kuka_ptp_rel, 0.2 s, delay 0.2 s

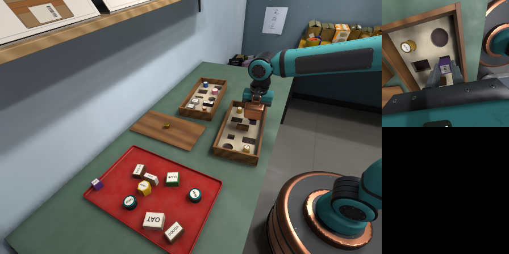R joints 24 -13 120 0 73 -104, 473 -184 62, -1 0 -100, -98 18 1, 25. Base. Camera 574 490 584, 20 -72 -66, -98 -20 -7

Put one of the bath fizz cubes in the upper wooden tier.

PTP_REL {A1 0.06, A2 0.07, A3 0.31, A4 0.00, A5 -0.37, A6 -0.06}
GRIP(0.0)
